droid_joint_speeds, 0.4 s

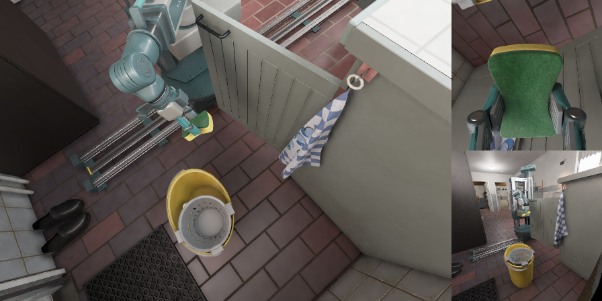R joints 39 103 25 26 23 -96 82, 510 -259 615, 33 24 -91, -86 48 -19, 43. Torso joints 216. Base. Camera 826 -311 1173, -32 12 -94, 61 79 -10

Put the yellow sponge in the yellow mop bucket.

[0.08, -0.38, 0.050, 0.050, -0.13, 0.29, -0.09, 0.57, 0.000, 0.000, 0.000, 0.000]
